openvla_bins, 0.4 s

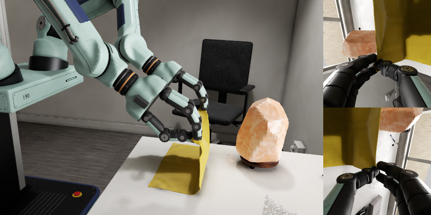R 71 59 669, 79 61 6, 59 -74 -33, 0, tips 0 -7 178, 15 8 179, -15 7 179. L 118 -5 881, 77 64 -2, -58 72 38, 0, tips 0 7 177, 15 -8 179, -15 -8 179. Camera 1138, 2 -95 -30

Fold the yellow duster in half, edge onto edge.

138 144 131 128 128 128 0 128 128 128 128 128 128 128 128 128 137 144 131 129 128 126 0 128 128 128 128 128 128 128 128 128
